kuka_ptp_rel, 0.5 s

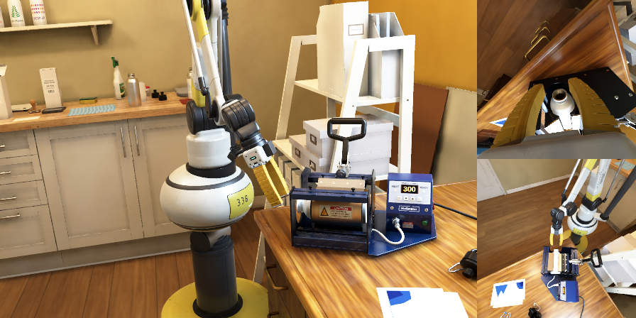R joints 37 14 151 20 75 -54, 417 -184 97, 40 11 -91, -25 97 0, 52. Torso joints 26. Camera 1022 -1221 574, -56 78 -28, 82 56 -7

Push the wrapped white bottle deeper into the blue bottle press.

PTP_REL {A1 3.26, A2 -13.27, A3 -14.94, A4 0.70, A5 1.19, A6 -3.19}
GRIP(110.5)
